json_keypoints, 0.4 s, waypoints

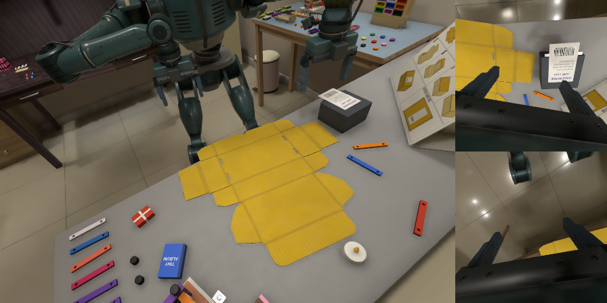R 327 -131 830, 0 0 -100, 0 100 0, 110. L 494 264 863, 0 0 -100, 0 100 0, 110. Base. Camera 981 -91 1198, -69 7 -72, 25 96 -14
{"right": {"points": [327.3, -131.2, 950.1, 327.2, -196.2, 830.1, 327.2, -66.2, 830.1]}, "left": {"points": [494.1, 264.5, 982.7, 494.2, 329.4, 862.7, 494.2, 199.4, 862.7]}, "base": [0.0, 0.0, 0.000]}

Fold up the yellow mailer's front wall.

{"right": {"points": [327.2, -131.0, 950.1, 327.2, -196.0, 830.1, 327.2, -66.0, 830.1]}, "left": {"points": [494.2, 264.7, 982.6, 494.2, 329.6, 862.6, 494.2, 199.6, 862.6]}, "base": [60.1, -55.6, 0.065]}
